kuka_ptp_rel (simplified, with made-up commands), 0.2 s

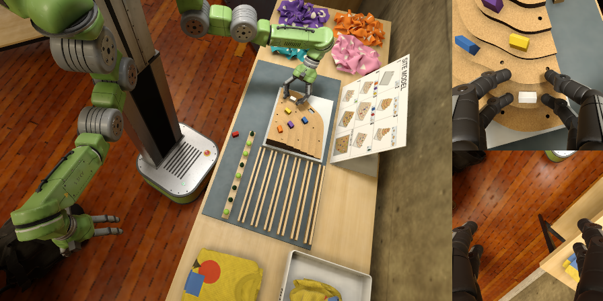R joints 62 -22 93 45 110 159 -9, 268 -549 222, 0 0 -100, 54 84 0, 126, tips 18 -74 147, 18 74 147, -18 74 147, -18 -74 147. L joints 31 6 66 14 72 -128 17, 502 321 85, 0 -51 -86, -100 0 1, 43, tips 19 29 147, 18 -29 147, -18 -27 146, -18 27 146. Torso joints 778. Base. Camera 638 -431 1028, -23 36 -90, 83 55 1

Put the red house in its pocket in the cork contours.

L: GRIP(45.1)
L: SET_middle({middle_x 0.0, middle_y -0.2, middle_z 1.0})
L: SET_ring({ring_x 0.0, ring_y 0.2, ring_z 1.0})
